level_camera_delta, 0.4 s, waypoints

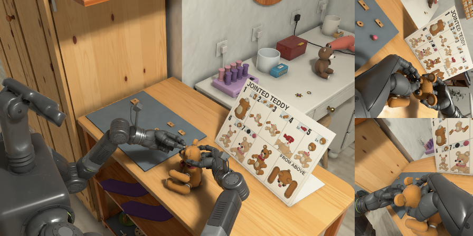R 48 880 938, -86 27 44, 46 0 89, 34, tips 14 19 123, 14 91 124, 6 45 63, -10 43 56, -22 41 51. L 6 873 983, 87 14 -48, -36 -49 -80, 4, tips 15 -37 124, 24 -57 125, 6 -56 125, -10 -43 56, -22 -42 51. Base. Camera 1028, 0 61 80, 100 1 0

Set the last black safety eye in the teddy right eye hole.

R500501500500500500485t502538486i507443485m500499501r500500500l500500500 L506500497500500500496t501487495i499507498m500507496r499500500l500500500 B500500500
